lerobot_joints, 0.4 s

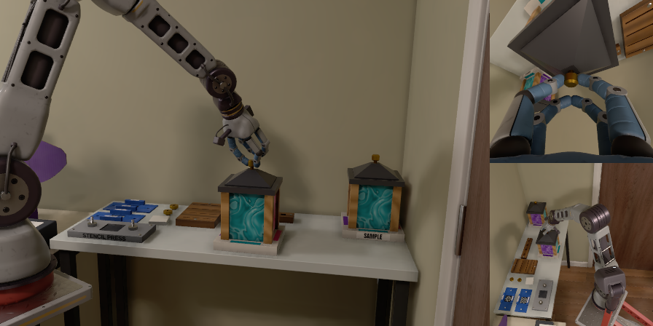R joints 21 15 112 22 20 -121, 862 -184 235, 56 -7 -83, 13 99 0, 16, tips 18 -16 146, 18 16 146, -18 5 143, -18 -6 143. Torso joints 415. Base. Camera -138 -849 470, 80 56 -20, 57 -82 1
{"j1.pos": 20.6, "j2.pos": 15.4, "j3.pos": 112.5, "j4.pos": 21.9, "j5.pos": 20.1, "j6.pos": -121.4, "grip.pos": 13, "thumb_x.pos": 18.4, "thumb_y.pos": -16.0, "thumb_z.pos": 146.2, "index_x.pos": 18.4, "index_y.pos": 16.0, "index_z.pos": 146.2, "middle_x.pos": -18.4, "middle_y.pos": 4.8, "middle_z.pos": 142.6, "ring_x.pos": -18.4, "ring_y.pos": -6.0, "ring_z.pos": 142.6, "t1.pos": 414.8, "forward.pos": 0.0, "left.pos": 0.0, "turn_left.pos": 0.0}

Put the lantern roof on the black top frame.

{"j1.pos": 20.6, "j2.pos": 15.4, "j3.pos": 112.5, "j4.pos": 21.8, "j5.pos": 20.2, "j6.pos": -121.4, "grip.pos": 22, "thumb_x.pos": 18.4, "thumb_y.pos": -22.0, "thumb_z.pos": 145.9, "index_x.pos": 18.4, "index_y.pos": 22.1, "index_z.pos": 145.5, "middle_x.pos": -18.4, "middle_y.pos": 9.0, "middle_z.pos": 143.1, "ring_x.pos": -18.4, "ring_y.pos": -10.4, "ring_z.pos": 143.2, "t1.pos": 414.8, "forward.pos": 0.0, "left.pos": 0.0, "turn_left.pos": 0.0}
